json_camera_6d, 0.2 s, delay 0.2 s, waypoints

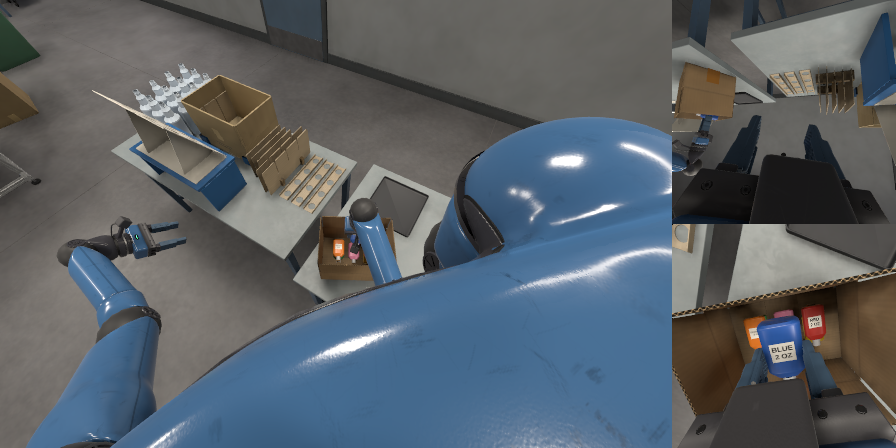R 77 38 829, 1 33 95, 100 3 -2, 45. L -533 31 755, 62 -21 76, -58 -78 25, 56. Base. Head -30 62. Camera 947, 0 -47 -88
{"right": {"position": [0.077, 0.038, 0.829], "rotation": [0.037, -0.945, 0.326, 0.999, 0.033, -0.017], "gripper": 0.045}, "left": {"position": [-0.533, 0.031, 0.755], "rotation": [-0.534, 0.594, 0.601, -0.578, -0.776, 0.253], "gripper": 0.056}, "base": [0.000, 0.000, 0.000], "head": [-0.527, 1.080]}

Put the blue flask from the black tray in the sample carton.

{"right": {"position": [0.077, 0.089, 0.919], "rotation": [0.033, -0.882, 0.470, 0.999, 0.029, -0.015], "gripper": 0.035}, "left": {"position": [-0.533, 0.030, 0.755], "rotation": [-0.532, 0.595, 0.603, -0.580, -0.774, 0.252], "gripper": 0.056}, "base": [0.000, 0.000, 0.001], "head": [-0.526, 1.080]}
